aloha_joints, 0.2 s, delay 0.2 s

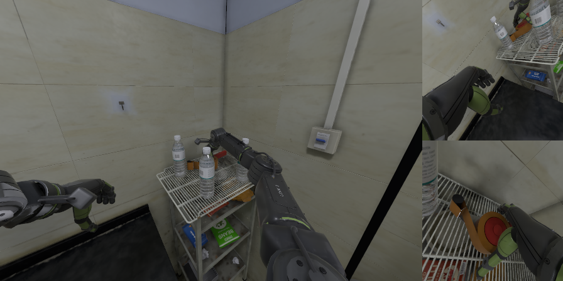R joints 87 66 -73 48 71 -64 13, 549 -663 1071, -1 0 -100, 85 -52 -1, 96, tips 15 -33 110, 21 126 111, 4 126 112, -12 127 108, -29 120 90. L joints 111 15 -92 97 79 -51 45, 477 -128 1175, 13 -16 -98, -65 73 -21, 57, tips 15 -11 124, 21 -83 125, 4 -83 125, -12 -84 122, -27 -86 109. Torso joints 465. Base. Head -53 20. Camera 81 -78 1476, 57 -75 -34, -79 -61 0
[1.937, 0.256, -1.608, 1.690, 1.370, -0.897, 0.785, 0.59, 0.015, -0.011, 0.124, 0.021, -0.083, 0.125, 0.004, -0.083, 0.125, -0.012, -0.084, 0.122, -0.027, -0.086, 0.109, 1.525, 1.160, -1.274, 0.833, 1.246, -1.116, 0.226, 1.00, 0.015, -0.033, 0.110, 0.021, 0.126, 0.111, 0.004, 0.126, 0.112, -0.012, 0.127, 0.108, -0.029, 0.120, 0.090, 0.465, 0.000, 0.000, 0.000, -0.917, 0.341]

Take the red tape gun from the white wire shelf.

[1.937, 0.256, -1.608, 1.690, 1.370, -0.897, 0.785, 0.59, 0.015, -0.011, 0.124, 0.021, -0.083, 0.125, 0.004, -0.083, 0.125, -0.012, -0.084, 0.122, -0.028, -0.086, 0.109, 1.509, 1.162, -1.273, 0.835, 1.250, -1.103, 0.228, 1.00, 0.015, -0.032, 0.110, 0.021, 0.126, 0.111, 0.004, 0.126, 0.112, -0.012, 0.127, 0.108, -0.029, 0.122, 0.087, 0.465, 0.000, 0.000, 0.000, -0.917, 0.342]
